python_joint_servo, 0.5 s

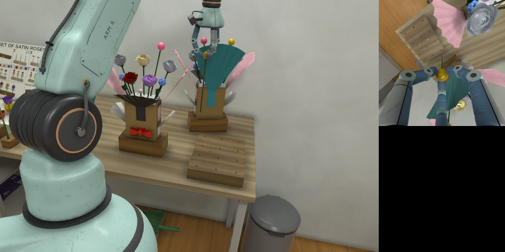R joints 52 29 64 6 82 -53, 362 -444 338, 0 0 -100, 100 0 0, 21, tips 0 -18 146, 16 9 146, -16 9 146. Torso joints 273. Base. Camera -524 -73 570, 83 -31 -47, -31 -95 7
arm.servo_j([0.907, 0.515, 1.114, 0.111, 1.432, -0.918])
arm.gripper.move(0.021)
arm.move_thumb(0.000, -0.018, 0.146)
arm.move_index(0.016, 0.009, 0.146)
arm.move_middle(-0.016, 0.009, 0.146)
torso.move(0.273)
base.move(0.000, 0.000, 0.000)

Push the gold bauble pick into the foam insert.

arm.servo_j([0.693, 0.492, 1.068, 0.089, 1.474, -0.838])
arm.gripper.move(0.006)
arm.move_thumb(0.000, -0.007, 0.141)
arm.move_index(0.000, 0.000, 0.137)
arm.move_middle(0.000, 0.000, 0.137)
